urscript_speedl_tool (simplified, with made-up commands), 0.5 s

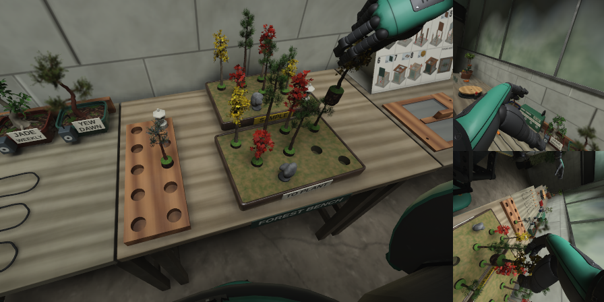R 250 200 406, -20 84 50, -93 0 -36, 43, tips 15 17 124, 24 76 125, 6 73 125, -10 42 56, -22 42 51. L -553 123 27, 2 43 90, 90 40 -20, 96, tips 15 12 123, 21 -106 124, 4 -106 125, -13 -107 122, -28 -104 102. Base. Head -17 48. Camera 1382, 1 78 63, 100 -1 0

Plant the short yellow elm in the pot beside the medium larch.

right: speedl(in_tool([0.129, -0.043, 0.175, 0.00, 0.01, 0.00]), a=5)
right: rq_move(180)
right: set_thumb([0.000, 0.000, 0.000])
right: set_index([0.000, 0.000, 0.000])
right: set_middle([0.000, 0.000, 0.000])
right: set_ring([0.000, 0.000, 0.000])
right: set_little([0.000, 0.000, 0.000])
left: speedl(in_tool([0.000, 0.000, 0.000, 0.00, 0.00, 0.00]), a=5)
left: rq_move(0)
left: set_thumb([0.000, 0.000, 0.000])
left: set_index([0.000, 0.000, 0.000])
left: set_middle([0.000, 0.000, 0.000])
left: set_ring([0.000, 0.000, 0.000])
left: set_little([0.000, 0.000, 0.000])
set_base([0.000, 0.000, 0.000])
set_head([0.00, 0.00])
